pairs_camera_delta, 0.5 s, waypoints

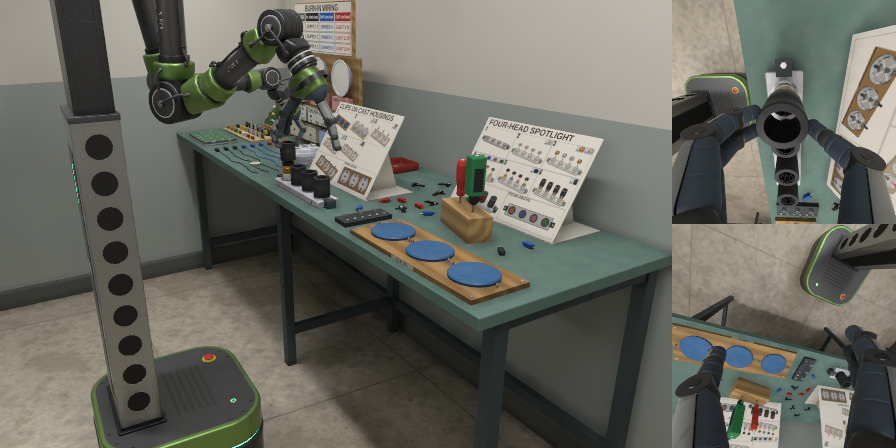R -60 -191 1267, -1 88 47, -82 -28 51, 126, tips 0 -75 146, 12 74 147, -12 74 147. L -170 -286 2050, -2 94 33, 93 -10 35, 48, tips 0 32 145, 12 -33 146, -12 -33 146. Base. Camera 1380, -2 -94 -34

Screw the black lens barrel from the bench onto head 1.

R: position x=+0 y=+0 z=+1 thumb thumb_x=+0 thumb_y=+0 thumb_z=+0 index index_x=+0 index_y=+0 index_z=+0 middle middle_x=+0 middle_y=+0 middle_z=+0 | L: position x=+0 y=+4 z=+1 rotation rx=+0.0 ry=-0.4 rz=-0.3 grip=-14 thumb thumb_x=+0 thumb_y=-14 thumb_z=-3 index index_x=+0 index_y=+13 index_z=-2 middle middle_x=+0 middle_y=+12 middle_z=-2 | base forward=+0 left=+0 turn_left=+0.0
